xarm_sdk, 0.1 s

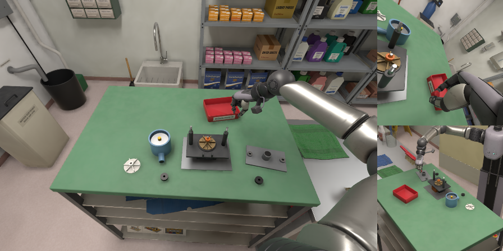R 510 -383 145, 0 1 -100, 95 31 0, 3, tips 14 28 105, 13 50 106, 5 37 53, -8 36 47. Base. Head -22 48. Camera 123 -33 619, 62 -25 -74, -38 -93 0
arm.set_servo_cartesian([509.9, -382.7, 145.5, -179.9, -0.4, 108.1])
arm.set_gripper_position(30)
arm.move_thumb(13.7, 28.4, 104.5)
arm.move_index(13.0, 50.4, 105.6)
arm.move_middle(5.4, 37.4, 52.5)
arm.move_ring(-8.4, 35.9, 47.0)
base.move(0.0, 0.0, 0.0)
head.move(-22.1, 47.9)

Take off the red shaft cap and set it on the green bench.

arm.set_servo_cartesian([517.5, -411.6, 84.6, -180.3, -0.2, 116.6])
arm.set_gripper_position(0)
arm.move_thumb(14.0, 36.6, 102.5)
arm.move_index(14.0, 41.5, 102.6)
arm.move_middle(5.4, 37.4, 53.5)
arm.move_ring(-8.3, 35.9, 46.9)
base.move(-0.1, 0.1, 0.0)
